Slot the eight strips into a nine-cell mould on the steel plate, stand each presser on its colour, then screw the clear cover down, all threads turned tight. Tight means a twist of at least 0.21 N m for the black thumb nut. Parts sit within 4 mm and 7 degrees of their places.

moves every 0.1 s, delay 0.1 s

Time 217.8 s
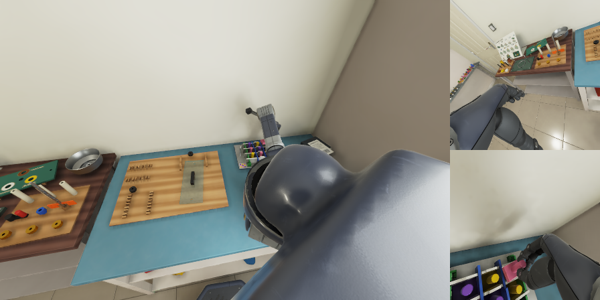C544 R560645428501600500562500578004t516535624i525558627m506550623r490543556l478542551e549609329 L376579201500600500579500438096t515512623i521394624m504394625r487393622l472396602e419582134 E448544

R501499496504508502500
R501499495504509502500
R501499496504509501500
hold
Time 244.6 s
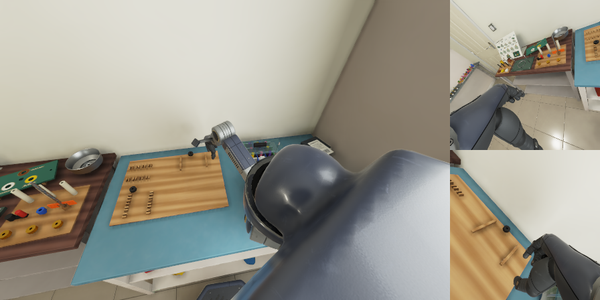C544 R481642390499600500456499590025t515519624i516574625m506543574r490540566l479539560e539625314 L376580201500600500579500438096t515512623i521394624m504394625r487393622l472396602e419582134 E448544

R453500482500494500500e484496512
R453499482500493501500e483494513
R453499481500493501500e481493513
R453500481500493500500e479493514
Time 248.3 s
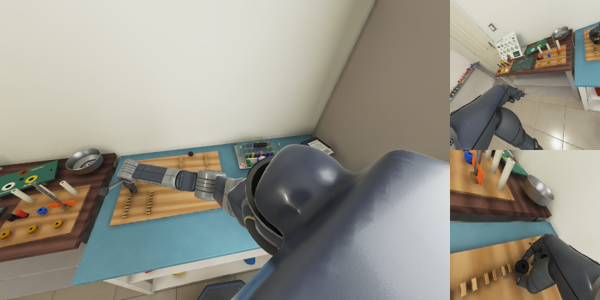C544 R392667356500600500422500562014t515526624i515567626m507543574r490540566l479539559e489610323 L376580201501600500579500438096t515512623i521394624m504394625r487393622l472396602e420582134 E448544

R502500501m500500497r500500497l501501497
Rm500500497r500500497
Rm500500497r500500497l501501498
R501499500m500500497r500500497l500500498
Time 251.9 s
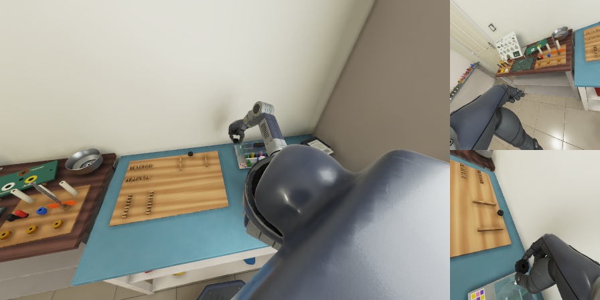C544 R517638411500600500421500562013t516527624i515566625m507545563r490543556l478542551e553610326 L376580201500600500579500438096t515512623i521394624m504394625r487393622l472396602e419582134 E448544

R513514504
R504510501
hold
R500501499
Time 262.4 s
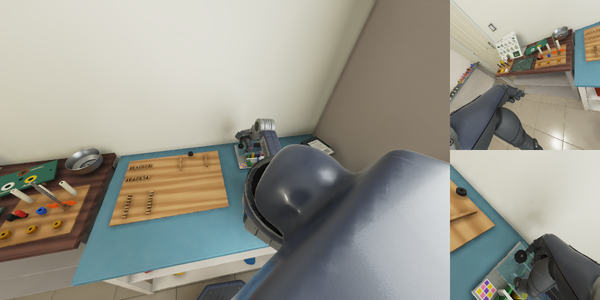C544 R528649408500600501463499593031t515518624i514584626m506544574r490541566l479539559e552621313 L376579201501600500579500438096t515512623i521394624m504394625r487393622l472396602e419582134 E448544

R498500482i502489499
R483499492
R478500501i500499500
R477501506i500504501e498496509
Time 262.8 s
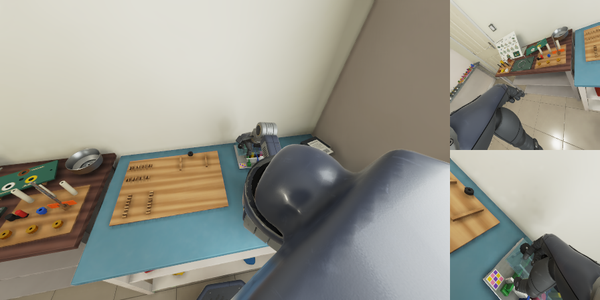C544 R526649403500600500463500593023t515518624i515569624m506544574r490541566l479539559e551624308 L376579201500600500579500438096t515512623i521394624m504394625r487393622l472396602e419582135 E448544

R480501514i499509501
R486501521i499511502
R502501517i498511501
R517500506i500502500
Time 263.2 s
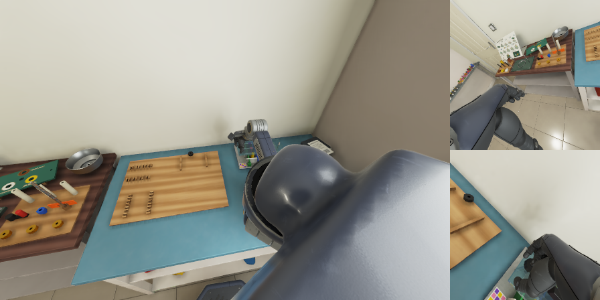C544 R519649409500600500463500593027t515518624i515577626m506544574r490541566l479539559e550621313 L376580201501600500579500438096t515512623i521394624m504394625r487393622l472396602e419582134 E448544

R524499497i500498500
R523498493
R521499485i500491499
R515500478i501487499
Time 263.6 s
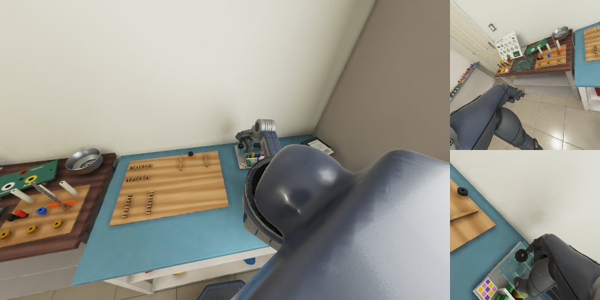C544 R528649408500600500463500593031t515518624i514585626m506544574r490541566l479539559e552621312 L376579201500600500579500438096t515512623i521394624m504394625r487393622l472396602e419582134 E448544

R498500480i502486499
R481499488i501494500
R472500492i500501500e495503498
R472500497
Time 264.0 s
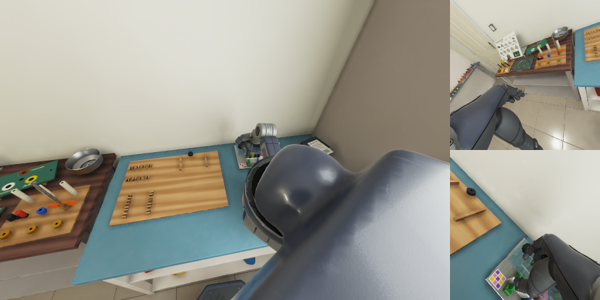C544 R525649402500600500463500593025t515518624i516572625m506544574r490541566l479539559e550625307 L376580201500600500579500438096t515512623i521394624m504394625r487393622l472396602e419582135 E448544

R480500513i499503500
R489499529
R505499530
R517499521
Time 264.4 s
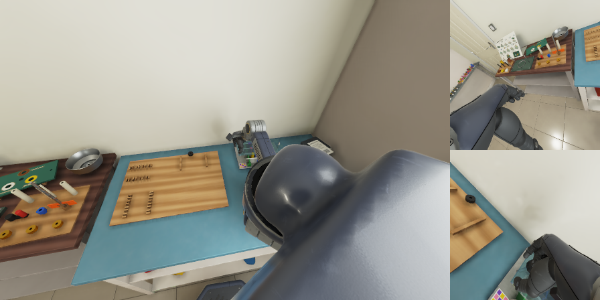C544 R518650407500600500463500593026t515518624i515575625m506544574r490541566l479539559e549622313 L376580201501600500579500438096t515512623i521394624m504394625r487393622l472396602e419582134 E448544

R515499510
hold
hold
hold
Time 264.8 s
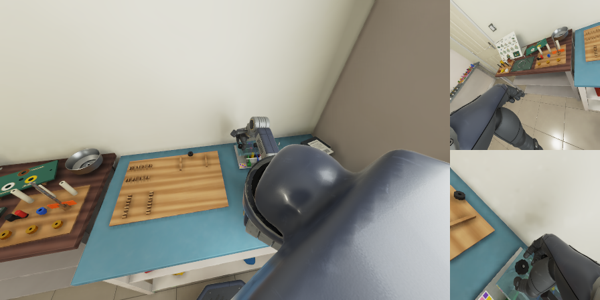C544 R522650413500600500463500593026t515518624i515575625m506544574r490541566l479539559e550619317 L376579201500600500579500438096t515512623i521394624m504394625r487393622l472396602e419582134 E448544

R512500490
R523500481
R523499477
R516500475i501493500e504509480
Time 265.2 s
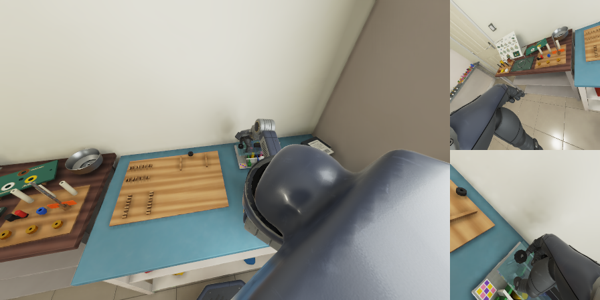C544 R528649408500600501463499593030t515518624i513583625m506544574r490541566l479539559e552621313 L376580201501600500579500438096t515512623i521394624m504394625r487393622l472396602e419582134 E448544

R498500480i502490500e500507486
R481499489e495505494
R473500493i500499500
R471501496i500502500
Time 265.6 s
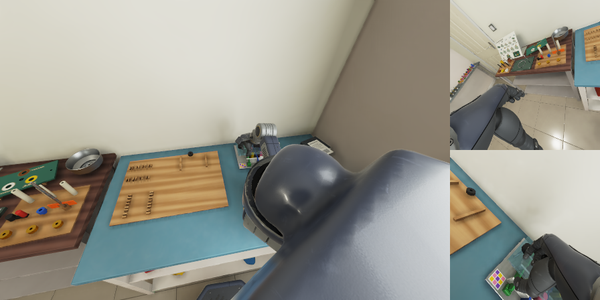C544 R525649402500600500463500593025t515518624i515572625m506544574r490541566l479539559e551624307 L376580201500600500579500438096t515512623i521394624m504394625r487393622l472396602e419582135 E448544

R479500513i500502500
R489499529
R505499530
R517499521
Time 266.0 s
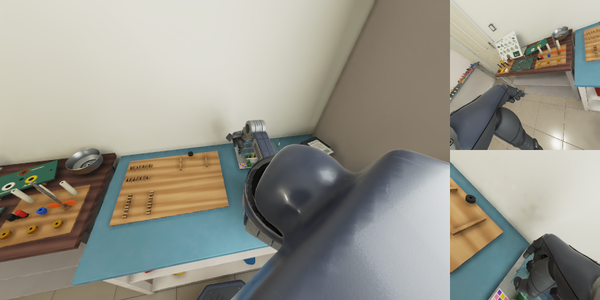C544 R518650409500600500463500593026t515518624i515575625m506544574r490541566l479539559e549622313 L376580201501600500579500438096t515512623i521394624m504394625r487393622l472396602e419582134 E448544

R515499510
R506499502
hold
hold
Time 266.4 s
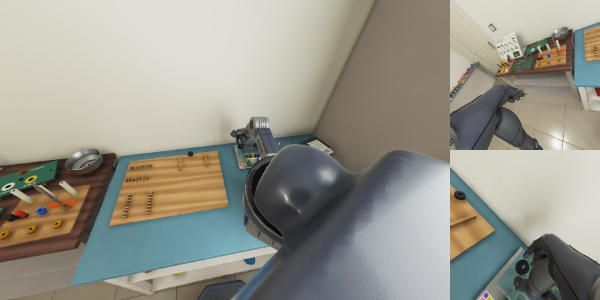C544 R522650413500600500463500593026t515518624i515575625m506544574r490541566l479539559e550619317 L376580201500600500579500438096t515512623i521394624m504394625r487393622l472396602e419582134 E448544

R501492500
R498485500
R486481500500503500500
R472481499500507500500t500501500e494495510
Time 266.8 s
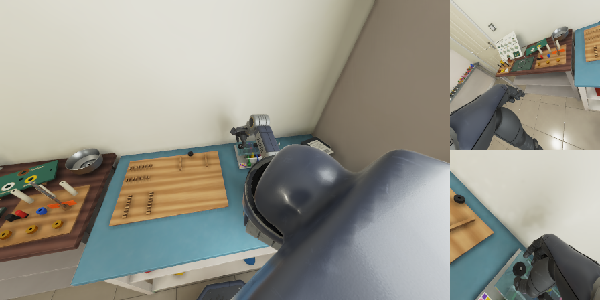C544 R521646413500600500464500593026t515518624i515575625m506544574r490541566l479539559e550618318 L376580201500600500579500438096t515512623i521394624m504394625r487393622l472396602e419582134 E448544

R459486500500509500500t500505500i500496500m500500499r500500499e488495513
R451492501500510500500t500501500i500501500m501500500r500499500e481496515
R449497501500510500500t500504500i500496500m500500499e477496516
R449499500500511500500t500498500i500501500m500500501r500500501e475495516
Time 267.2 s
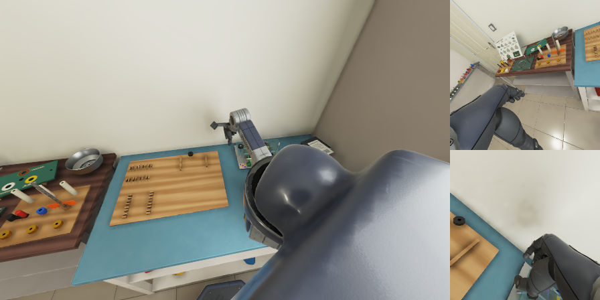C544 R505641414500600500475500597022t515521624i515573625m506544574r490540565l479539559e545616323 L376580201500600500579500438096t515512623i521394624m504394625r487393622l472396602e419582134 E448544

R449499500500511500500
R449499501500511500500t500498500
R449499501501511500500
R449500500501510500500
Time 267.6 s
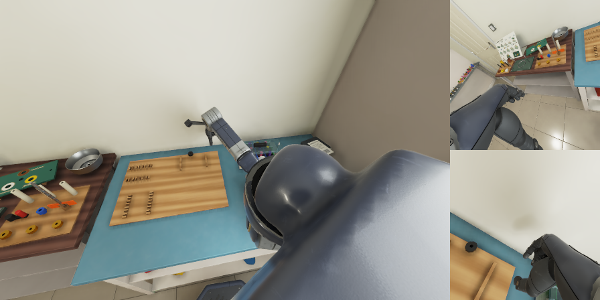C544 R479640414501600500494500600024t515519624i515574625m506544575r490540566l479539559e533613331 L376580201500600500579500438096t515512623i521394624m504394625r487393622l472396602e419582134 E448544

R450504500500510500500
R452508501500510501500
R460516501501510501500
R470522500501509500500
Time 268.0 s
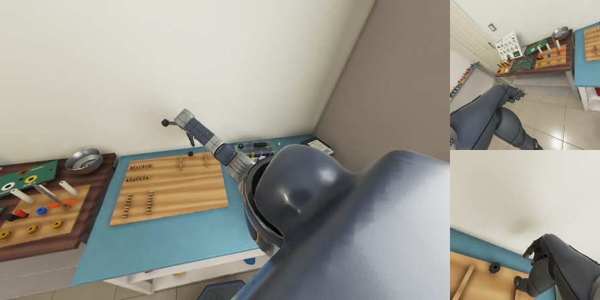C544 R457643415500600500509500600024t515519624i515574625m506544575r490540566l479539559e516607337 L376580201500600500579500438096t515512623i521394624m504394625r487393622l472396602e420582134 E448544

R483522499500505500500
R494516500
R500509500
hold
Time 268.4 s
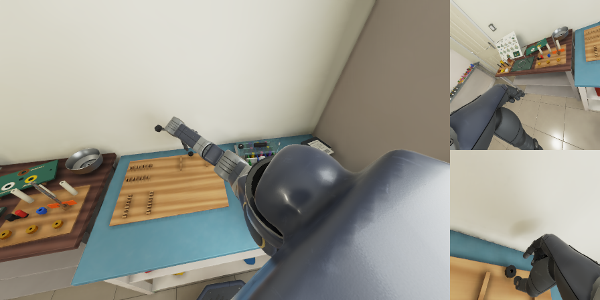C544 R451652415501600500516500599024t515519624i515574625m506544575r490540566l479539559e506604336 L376580201501600500579500438096t515512623i521394624m504394625r487393622l472396602e420582134 E448544

hold
R501499499500501500500
Re501497502
hold
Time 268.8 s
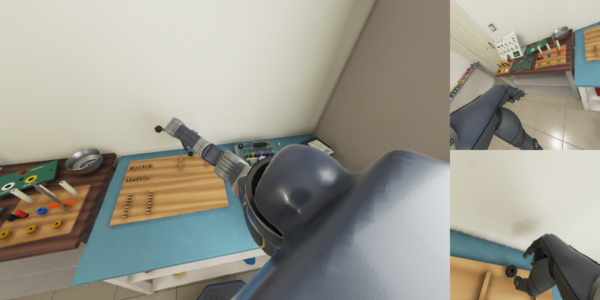C544 R450652415501600500516500599024t515519624i515574625m506544575r490540566l479539559e506604336 L376580201500600500579500438096t515512623i521394624m504394625r487393622l472396602e420582134 E448544

hold
hold
hold
R501506500
R502514501
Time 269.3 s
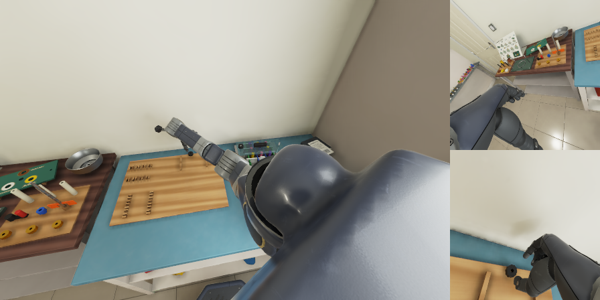C544 R451652415501600500516500599024t515519624i515574625m506544575r490540566l479539559e507604337 L376579201501600500579500438096t515512623i521394624m504394625r487393622l472396602e420582134 E448544

R502521500
R502523500
R502520499
R501514499501499501500t500504500i500497500
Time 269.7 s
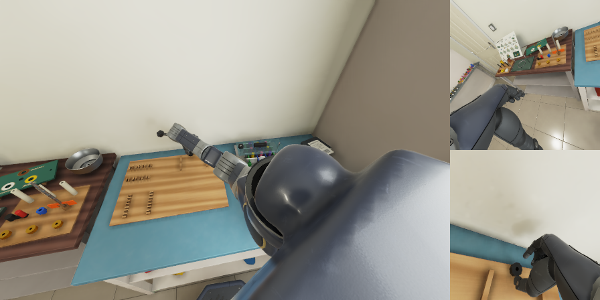C544 R451661415501600500516500599024t515519624i515574625m506544575r490540566l479539559e505605335 L376579201500600500579500438096t515512623i521394624m504394625r487393622l472396602e420582134 E448544

R500510499t500505500i500496500
R501509500t500505500i500496500
R501505500t500504500i500496500
Rt500504500i500496500
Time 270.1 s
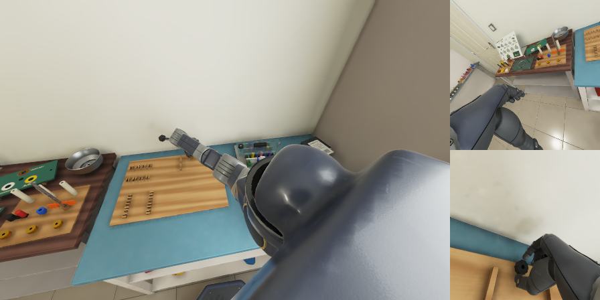C544 R451666415500600500516500599018t515524624i515571625m506544575r490540566l479539559e505606334 L376579201500600500579500438096t515512623i521394624m504394625r487393622l472396602e420582134 E448544

Rt500504500i500496500
Rt500499500i499500500
Rt500503499i500496499m500500499r500500499
Rt501508498i501492498m500500497r500500497l500501498
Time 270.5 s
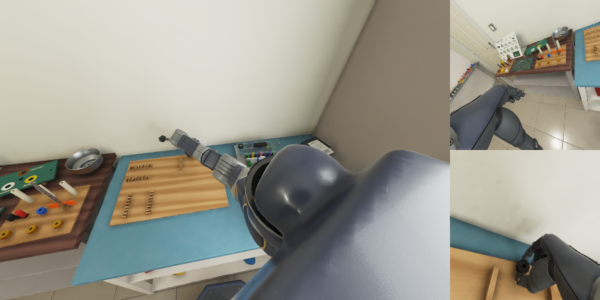C544 R451667415500600501516499599015t515526625i515569626m506544575r490540566l479539559e505606334 L376580201501600500579500438096t515512623i521394624m504394625r487393622l472396602e420582134 E448544

Rt501511497i502489497l501500497
Rm500500497r500500497l501501497
Rt501511498m500500497r500500497l501501497
Rm500500497r500500497
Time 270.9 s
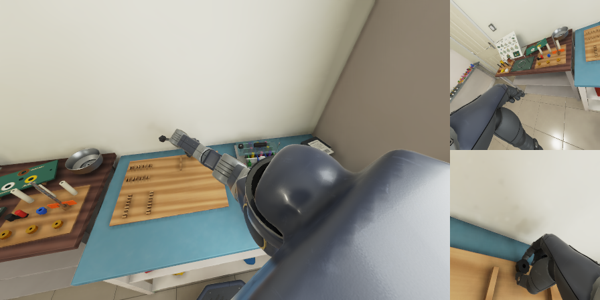C544 R451667415500600501516499599013t515527624i516567625m506544572r490540563l479539557e505606334 L376580201501600500579500438096t515512623i521394624m504394625r487393622l472396602e420582134 E448544

Rm500500497r500500497l500500498
Rm500500497r500500497l500500498
R502496500
R502490500m500500497r500501498l500501498
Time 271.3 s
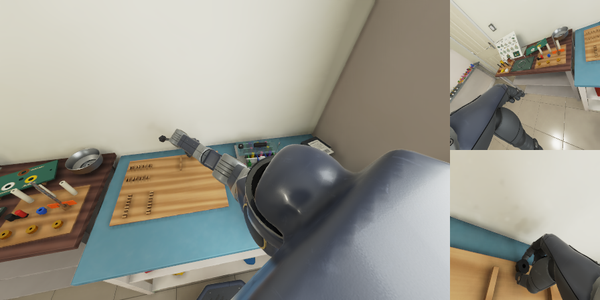C544 R451667415500600501516499599013t515527624i516567625m507544567r490540559l479540554e505606334 L376580201501600500579500438096t515512623i521394624m504394625r487393622l472396602e420582134 E448544

R502480499
R502470499500499500500
R506461500500498500500m500501498r500501499l500501499
R513455500500498500500e516494508
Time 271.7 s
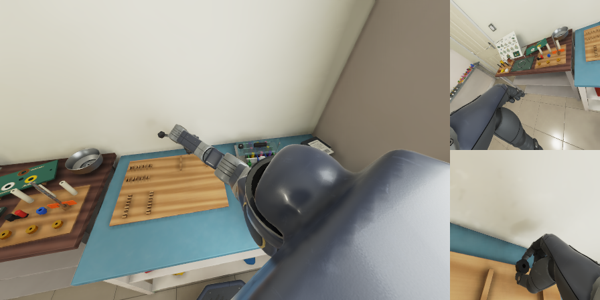C544 R452658415500600501515499599013t515527624i516567625m507544565r490541558l479541552e507606335 L376580201501600500579500438096t515512623i521394624m504394625r487393622l472396602e420582134 E448544

R523456500499497500500
R534462501499497500500r499501499
R543472502500497500500
R549484502500497500500
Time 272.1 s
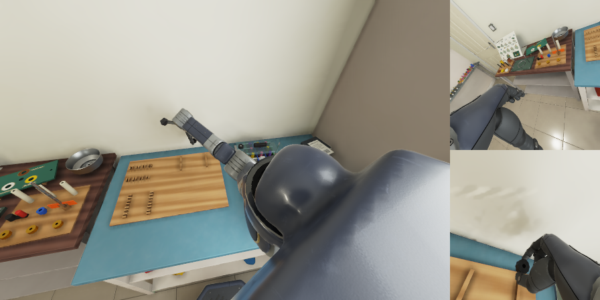C544 R461640415500600500511500599013t515527624i516567625m507545563r490542557l478542551e517606337 L376580201501600500579500438096t515512623i521394624m504394625r487393622l472396602e420582134 E448544

R552494501499497500500
R553498501500497500500
R553499502500497500500e531509488
R553500502500497500500e529507488
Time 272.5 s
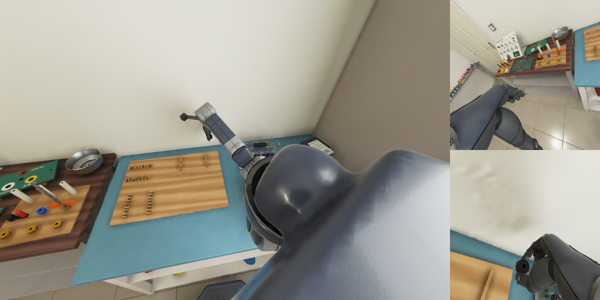C544 R480636416500600500507500600013t515527624i516567625m507545563r490542556l478542551e530611333 L376580201501600500579500438096t515512623i521394624m504394625r487393622l472396602e420582134 E448544

R553500501500497500500e526507487
R553500501500497500500e523505487
R553499501500497500500e522503488
R553499501500497500500
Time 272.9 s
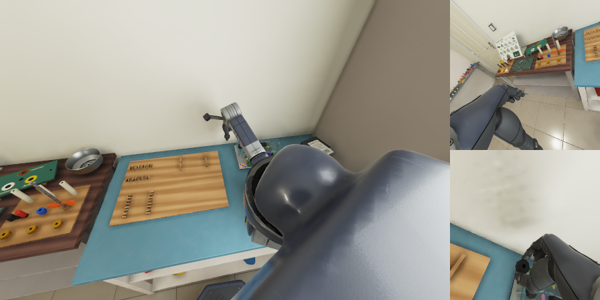C544 R506636417500600500502500600013t515527624i516567625m507545563r490542556l478542551e543614327 L376580201501600500579500438096t515512623i521394624m504394625r487393622l472396602e419582134 E448544

R553499502500497500500
R553500502500497499500
R552500501500497499500
R552499501500497500500
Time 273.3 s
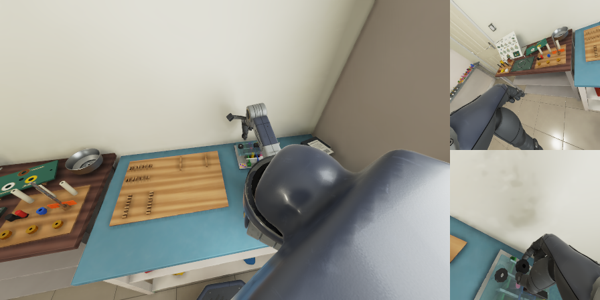C544 R530636418500600500497500600013t515527624i516567625m507545563r490542556l478542551e551614322 L376580201500600500579500438096t515512623i521394624m504394625r487393622l472396602e419582134 E448544

R553499501500497500500
R553499501500498500500e519491497
R553500501500498500500e519489498
R553503501501497500500e516489499
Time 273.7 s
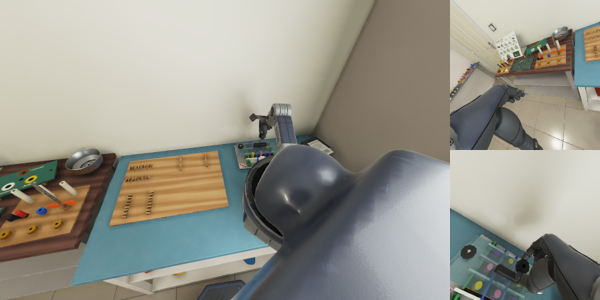C544 R553636419500600500493500600013t515527624i516567625m507545563r490542556l478542551e558612320 L376580201500600500579500438096t515512623i521394624m504394625r487393622l472396602e419582134 E448544

R547506501501497500500
R539511501500498500500
R526514500
R513514499
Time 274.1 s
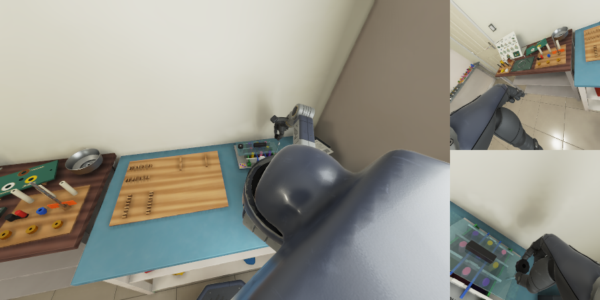C544 R573639420500600500488500599013t515527624i516567625m507545563r490542556l478542551e564607321 L376579201500600500579500438096t515512623i521394624m504394625r487393622l472396602e419582134 E448544

R504510499
R500504499
hold
R500499499500499499500
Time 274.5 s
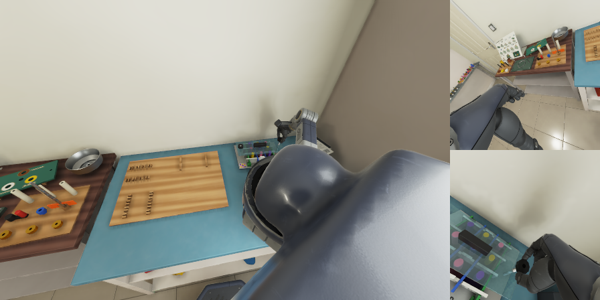C544 R577644420500600500488500599013t515527624i516567625m507545563r490542556l478542551e564607320 L376579201500600500579500438096t515512623i521394624m504394625r487393622l472396602e419582134 E448544

hold
hold
R501502499
R501504498
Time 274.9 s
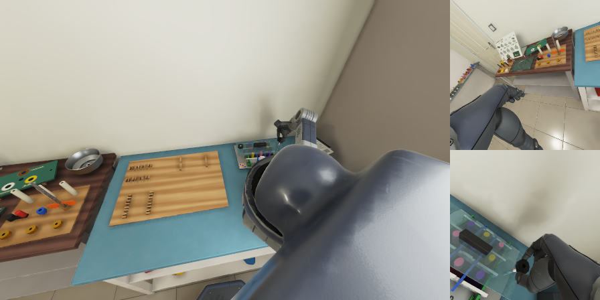C544 R576644420501600500488500599013t515527624i516567625m507545563r490542556l478542551e564607320 L376579201500600500579500438096t515512623i521394624m504394625r487393622l472396602e419582134 E448544

R500505498499500500500
R501504499
R501503500
R500503499
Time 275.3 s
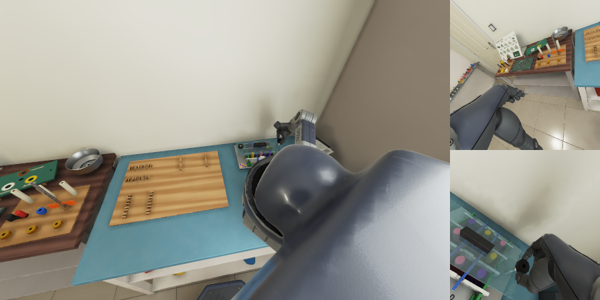C544 R577646419501600499487501599013t515527624i516567625m507545563r490542556l478542551e564607321 L376579201500600500579500438096t515512623i521394624m504394625r487393622l472396602e419582134 E448544

R500502499
hold
Rt502511497i500491498
hold
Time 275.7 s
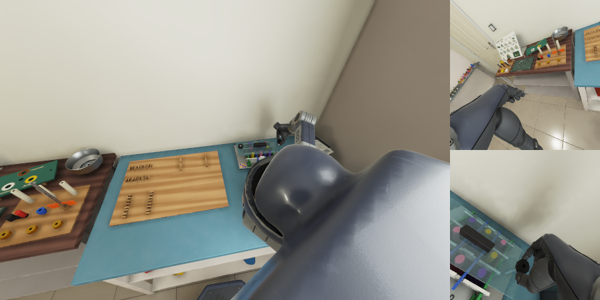C544 R577647419501600499488501599013t515527624i516567625m507545563r490542556l478542551e563608320 L376579201500600500579500438096t515512623i521394624m504394625r487393622l472396602e419582134 E448544

hold
R500501499
R500503499
R500505499
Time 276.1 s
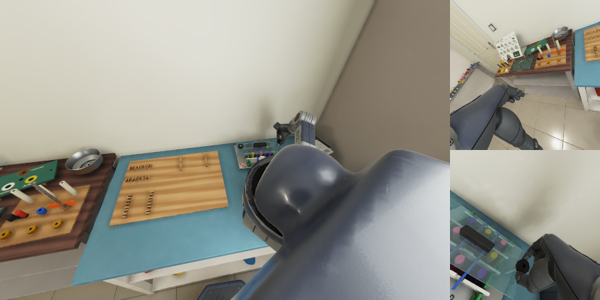C544 R577647419501600499488501599013t516528624i515568625m507545563r490542556l478542551e563608320 L376579201500600500579500438096t515512623i521394624m504394625r487393622l472396602e419582134 E448544

R500504499500502500500
R500502499500510500500
R500500500500519500500
R500500500500526499500
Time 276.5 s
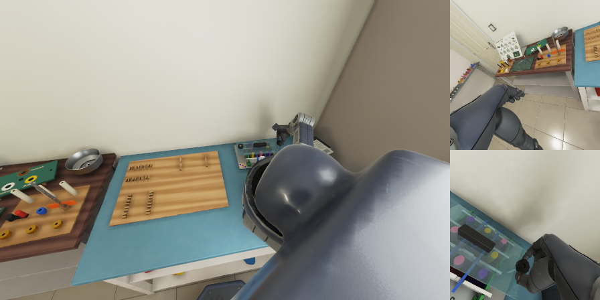C544 R577649419501600499494501600013t516528624i515567625m507545563r490542556l478542551e562609320 L376579201500600500579500438096t515512623i521394624m504394625r487393622l472396602e419582134 E448544

R500500499500529499500t500508498i501492498
R501500499500523500500t500503500i500498500e496504499
R501500500500515500500t501499500i500501500
R501500499500508500500t501498500i500502500
